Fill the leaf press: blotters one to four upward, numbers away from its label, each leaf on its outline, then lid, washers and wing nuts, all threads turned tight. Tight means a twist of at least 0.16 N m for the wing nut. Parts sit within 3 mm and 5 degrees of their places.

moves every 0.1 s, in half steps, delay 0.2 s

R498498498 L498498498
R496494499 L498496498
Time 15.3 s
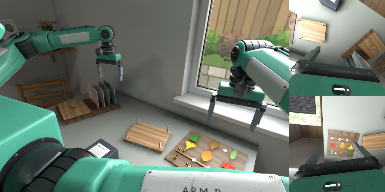C526 R569575357500600500408500540110e553533265 L457572449500600500408500539110e366531440

R496486499e501486504 L498488498e504492501
R498476498e501476504 L496476499e502480502
R497466496e501464504 L495466497e502468500
R495458497e499458504 L495458497e504462499
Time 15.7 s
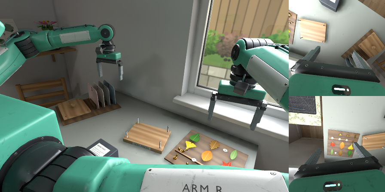C526 R569573357500600500408500540110e553532265 L457570449500600500408500539110e366530440

R496448499e499452506 L498450498e506460499
R498448498e499450506 L498450498e506460499
R498454498e499452504 L498454498e504460499
R498458498e501456504 L496458499e504462499
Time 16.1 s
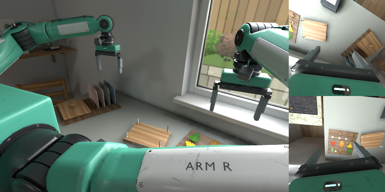C526 R569563357500600500408500540110e553524265 L457561449500600500408500539110e366522440

R498458498e501458504 L496458499e504462499
R496460499e501458504 L496460499e504462501
R496458499e501458504 L498460498e504462501
R498456498e501456504 L498458498e504462501
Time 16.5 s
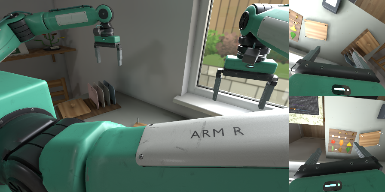C526 R569554357500600500408500540110e553515266 L457551449500600500408500539110e366512440

R498454498e501454504 L496456499e504460499
R496456499e499454504 L496456499e504460499
R495458497e501458504 L496458499e504462499
R495458497e501458504 L498460498e504464501
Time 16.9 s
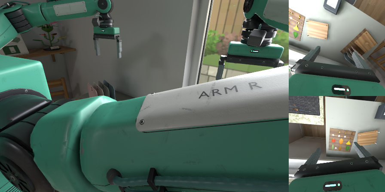C526 R569545357500600500408500540110e553505266 L457542449500600500408500539110e366503440

R498458498e501456504 L498460498e504462501
R498458498e501454506 L498458498e504460501
R496454499e501454504 L496454499e504458499
R496456499e501454504 L496456499e504460499
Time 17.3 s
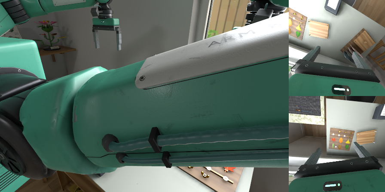C526 R569536357500600500408500540110e553496265 L457534449500600500408500539110e366494440

R496458499e501456504 L496458499e504462501
R498458498e501456504 L496460499e504462501
R498464498e501458504 L496464499e504464501
R495474497e503468504 L498474498e504472501
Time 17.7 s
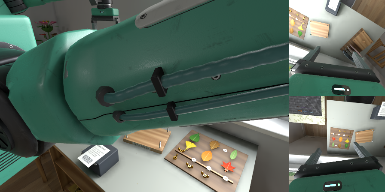C526 R569527357500600500408500540110e553487266 L457524449500600500408500539110e366485440

R495484497e503482504 L498484498e504484501
hold
L496498499
hold
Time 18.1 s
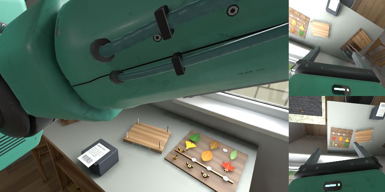C526 R569522357500600500408500540110e553481265 L457520449500600500408500539110e366478440

hold
hold
B501502508
B501505522
B502509537
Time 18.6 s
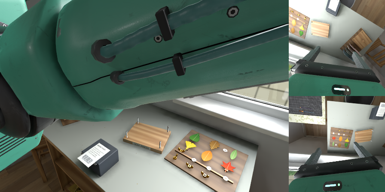C526 R569522357500600500408500540110e553481265 L457520449500600500408500539110e366479440

B503513550
B504516560
B504517566
B504517568
